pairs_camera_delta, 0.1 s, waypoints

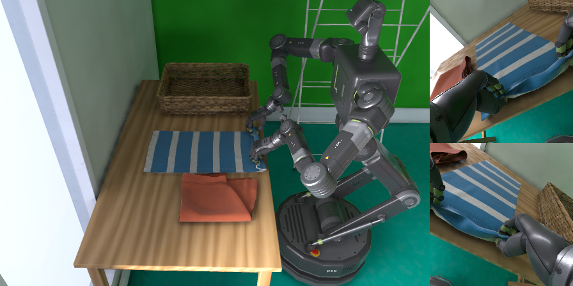R 196 -49 1765, -5 87 50, -100 -5 -1, 2, tips 17 44 121, 22 61 125, 3 61 125, -13 55 122, -27 57 109. L 196 63 1623, -4 68 73, 100 4 2, 3, tips 17 -42 122, 21 -60 125, 4 -59 124, -13 -56 122, -27 -58 110. Base. Camera 1080, 0 -78 -62

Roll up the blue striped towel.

R: position x=+0 y=+0 z=+0 rotation rx=+0.0 ry=+1.9 rz=-2.7 grip=-2 thumb thumb_x=+2 thumb_y=+22 thumb_z=-11 index index_x=-2 index_y=-18 index_z=-7 middle middle_x=+1 middle_y=-10 middle_z=-4 ring ring_x=+0 ring_y=-1 ring_z=+0 little little_x=+0 little_y=+0 little_z=+0 | L: position x=-2 y=-2 z=-1 rotation rx=+0.0 ry=+2.1 rz=-2.2 grip=-3 thumb thumb_x=+2 thumb_y=-24 thumb_z=-12 index index_x=-1 index_y=+17 index_z=-6 middle middle_x=+1 middle_y=+7 middle_z=-3 ring ring_x=+0 ring_y=+1 ring_z=+0 little little_x=+0 little_y=+0 little_z=+0 | base forward=+0 left=+0 turn_left=+0.0
